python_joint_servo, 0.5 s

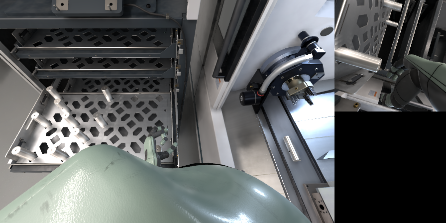R joints -104 -36 141 -73 -76 -1, 274 232 180, 93 -9 -34, 14 98 12, 53, tips 19 20 149, 31 92 150, 8 92 150, -13 49 80. Torso joints 658. Base. Head 45 57. Camera 79 49 811, 38 38 -84, 71 -71 0
arm.servo_j([-1.810, -0.624, 2.469, -1.280, -1.323, -0.025])
arm.gripper.move(0.053)
arm.move_thumb(0.019, 0.020, 0.149)
arm.move_index(0.031, 0.092, 0.150)
arm.move_middle(0.008, 0.092, 0.150)
arm.move_ring(-0.013, 0.049, 0.080)
torso.move(0.658)
base.move(0.000, 0.000, 0.000)
head.move(0.784, 0.996)

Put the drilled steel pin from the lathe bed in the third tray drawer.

arm.servo_j([-1.459, -0.493, 2.432, -1.215, -1.311, 0.032])
arm.move_thumb(0.020, 0.020, 0.149)
arm.move_middle(0.008, 0.093, 0.150)
